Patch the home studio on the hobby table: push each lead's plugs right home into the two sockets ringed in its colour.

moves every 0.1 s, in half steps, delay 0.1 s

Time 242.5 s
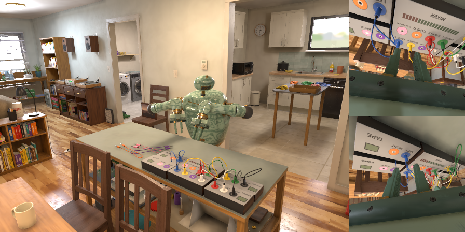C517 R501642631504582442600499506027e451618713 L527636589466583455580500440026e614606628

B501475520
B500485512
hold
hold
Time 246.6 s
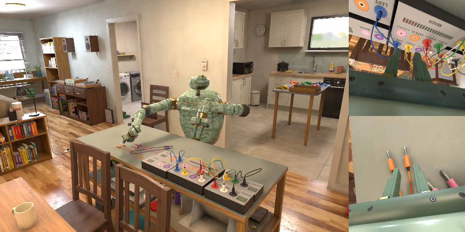C517 R397675682451566557576500565027e435624721 L528636592469583453584500445026e613606637

hold
hold
hold
R492506512
R481514521
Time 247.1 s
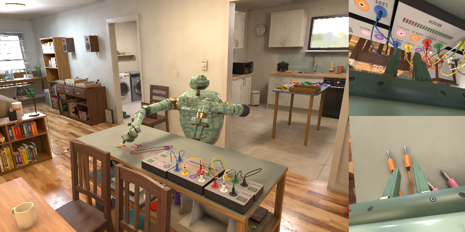C517 R397675682452566558576500565027e436624721 L528636592469583453584500445026e613606637

R477522528
R477528528
R478534526
R483534520
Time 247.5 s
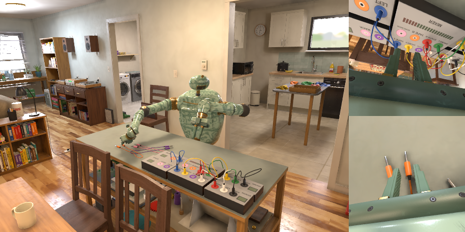C517 R392681688452566558576500564027e432627725 L528636592469583453584500445026e613606637

R491528513
R498518506499500502500
R501510503
hold
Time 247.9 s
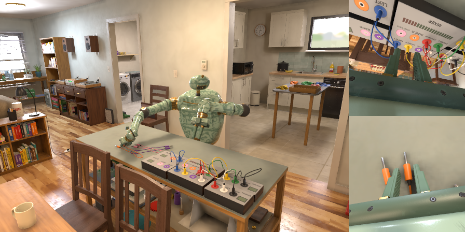C517 R390685690451565558576500565026e431630727 L528636592469583453584500445026e613606637

hold
R502506501
R504502500498498499474
R504500500
hold
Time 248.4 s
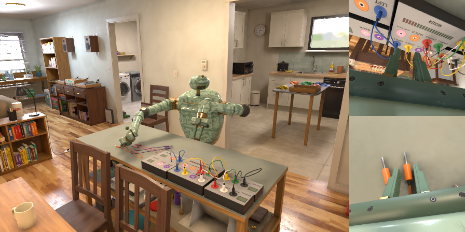C517 R390685690451565558576500565016e431630727 L528637592469583453584500445026e612606637

hold
hold
hold
R500496500498500499500
R502480497492500497500
